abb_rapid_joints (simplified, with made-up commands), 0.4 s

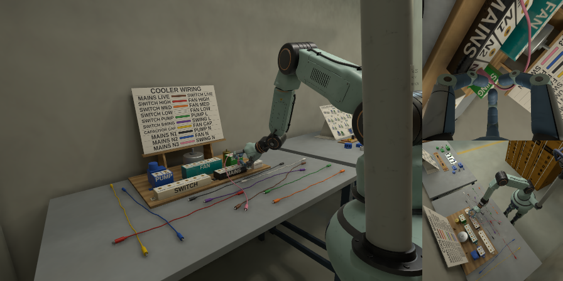R joints 20 50 104 140 44 -165, 647 -125 881, 84 16 -52, 50 12 86, 21, tips 0 -17 130, 17 10 132, -17 10 132. Torso joints 299. Base. Camera -175 567 1227, 82 -53 -22, -55 -83 -6
MoveAbsJ [19.7,50.4,104.4,139.5,44.2,-164.8], v10, fine, tool0;
g_MoveTo 21.1;
Set_thumb [0.0,-16.7,130.5];
Set_index [16.9,9.7,132.0];
Set_middle [-16.7,9.8,132.2];
Set_torso [299.2];
Set_base [0.0,0.0,0.0];

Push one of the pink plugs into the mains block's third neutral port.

MoveAbsJ [21.8,43.8,112.7,137.9,45.6,-164.5], v150, fine, tool0;
g_MoveTo 26.1;
Set_thumb [0.0,-22.9,134.0];
Set_index [16.9,9.7,133.0];
Set_middle [-16.6,9.9,132.1];
Set_base [-0.1,-0.1,0.0];
